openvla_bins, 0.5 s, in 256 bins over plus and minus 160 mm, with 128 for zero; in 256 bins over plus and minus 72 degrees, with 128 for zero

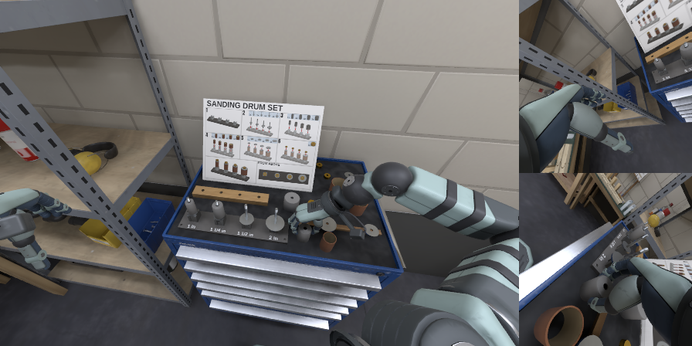R 130 166 569, 1 73 68, -99 -10 12, 34, tips 12 15 104, 20 62 106, 5 61 105, -9 34 56. L -319 94 303, 0 72 69, 39 64 -67, 81, tips 13 10 103, 18 -89 104, 3 -89 105, -11 -90 102. Base. Camera 548, 0 -73 -68

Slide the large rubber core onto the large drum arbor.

127 122 121 128 127 127 51 128 135 126 127 124 127 128 123 127 128 128 125 128 128 128 128 128 128 255 128 128 128 128 128 128 128 128 128 128 128 128 128 128 128
